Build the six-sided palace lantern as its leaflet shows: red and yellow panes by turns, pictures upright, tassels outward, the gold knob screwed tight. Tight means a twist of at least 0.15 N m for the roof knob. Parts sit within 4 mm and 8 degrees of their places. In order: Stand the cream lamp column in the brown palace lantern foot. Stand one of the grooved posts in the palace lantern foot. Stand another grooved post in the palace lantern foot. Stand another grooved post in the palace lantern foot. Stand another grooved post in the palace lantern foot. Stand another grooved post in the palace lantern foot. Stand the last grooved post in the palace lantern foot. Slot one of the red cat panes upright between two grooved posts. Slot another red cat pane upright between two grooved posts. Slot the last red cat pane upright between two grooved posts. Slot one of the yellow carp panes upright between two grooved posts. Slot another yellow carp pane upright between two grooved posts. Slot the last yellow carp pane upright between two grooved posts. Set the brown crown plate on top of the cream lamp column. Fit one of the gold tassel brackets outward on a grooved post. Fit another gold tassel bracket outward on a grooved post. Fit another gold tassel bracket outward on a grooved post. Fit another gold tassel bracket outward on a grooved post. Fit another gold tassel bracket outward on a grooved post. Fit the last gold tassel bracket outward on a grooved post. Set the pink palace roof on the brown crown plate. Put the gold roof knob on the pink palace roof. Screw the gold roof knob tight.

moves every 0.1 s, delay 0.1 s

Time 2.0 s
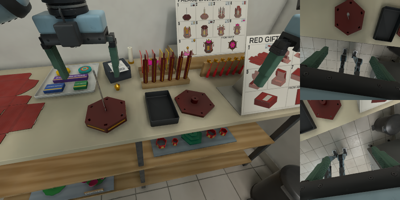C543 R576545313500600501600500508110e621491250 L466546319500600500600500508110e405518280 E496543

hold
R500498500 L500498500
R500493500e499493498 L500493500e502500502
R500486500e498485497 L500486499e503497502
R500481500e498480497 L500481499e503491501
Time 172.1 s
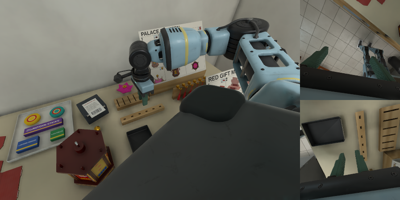C547 R495610354500600501448499585027e571542349 L393565195500600500571500571110e398541125 E455546

R539510541501463500500e528505490
R539511540501463500500e525504490
R539513540500463500500
R538510541501464500500
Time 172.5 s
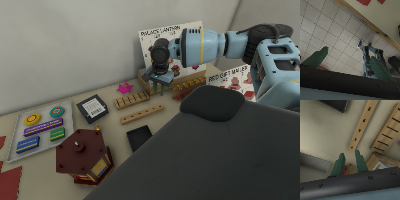C547 R515615374500600502407499537027e586544344 L393565195500600500571500571110e398541125 E455546

R539511540501464500500
R538511539501464500500
R535511537501466500500
R531509532501471500500
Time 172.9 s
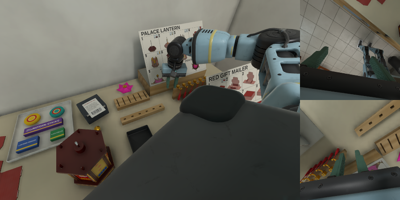C547 R530619390499600502400499490027e590546342 L393565195500600500571500571110e398541125 E455546

R521506522501479501500
R512503513501487501500
R505501506
hold
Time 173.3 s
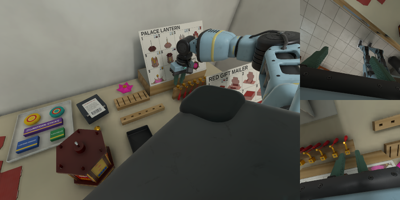C547 R540622400497600503409498458027e590547342 L393565195500600500571500571110e398541125 E455546

hold
R501504501501500499500
R501509501501499499500
R501513502e495500503
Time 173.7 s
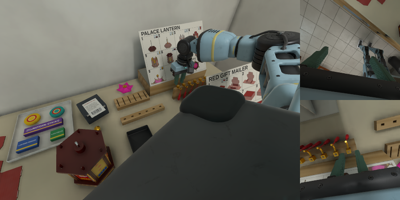C547 R541623401498600504409499458027e590547342 L393565195500600500571500571110e398541125 E455546

R501516502500499499500
R501514502
R500510501
R500505500
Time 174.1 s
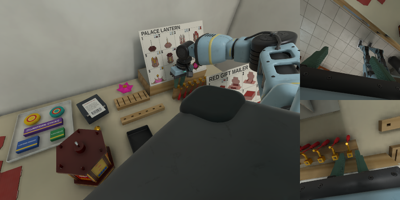C547 R541629401499600504410501456027e588548343 L393565195500600500571500571110e398541125 E455546

hold
hold
R500500500501500500496
hold
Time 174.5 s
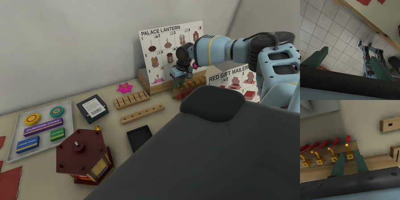C547 R541631402499600504410501456026e588548343 L393565195500600500571500571110e398541125 E455546

R500500500500500500496
hold
R500500500500500500496
hold
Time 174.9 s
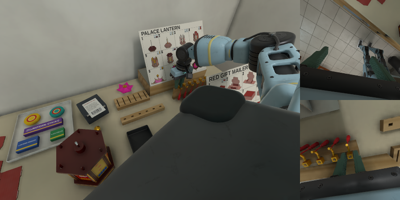C547 R541631402499600504410501456019e588548343 L393565195500600500571500571110e398541125 E455546

R500500500500500500496
hold
R500500500500500500497
hold
R500500500500500500497
R500500500500500500497
R500500500500500500497
R500500500500500500497
R500500500500500500497
R500499500500500500497
R500493500500500500497
